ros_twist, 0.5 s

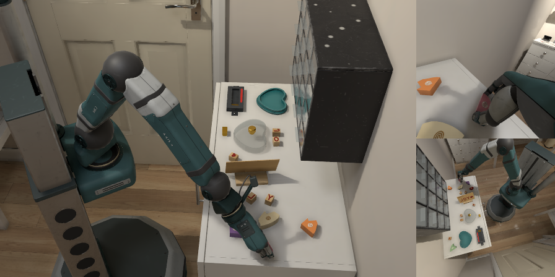R 363 -499 822, 47 3 -88, -12 -99 -10, 26, tips 15 18 125, 15 75 126, 6 44 72. Base. Camera -44 -1013 1855, 31 65 -70, 89 -45 -2

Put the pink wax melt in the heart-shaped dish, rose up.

twist: {linear: {x: -0.014, y: -0.001, z: 0.041}, angular: {x: -0.21, y: 0.24, z: 0.34}}
gripper: {position: 0.039}
thumb: {thumb_x: 0.000, thumb_y: -0.016, thumb_z: 0.000}
index: {index_x: 0.000, index_y: 0.019, index_z: 0.000}
middle: {middle_x: 0.000, middle_y: 0.000, middle_z: 0.004}
cmd_vel: {linear: {x: 0.000, y: 0.000}, angular: {z: 0.000}}
